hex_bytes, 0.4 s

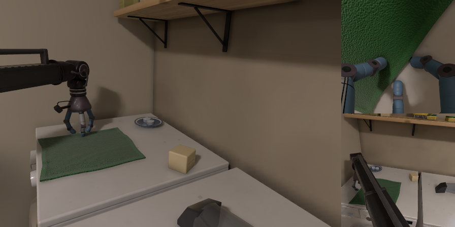R -347 347 820, 0 100 0, -51 0 86, 45, tips 0 -29 145, 27 16 146, -27 15 146. Camera 362, 1 30 95, 100 -4 0

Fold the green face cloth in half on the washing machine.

8028027FA8008007FFBCE80083B8047CB7EF7FB8367EB7FB
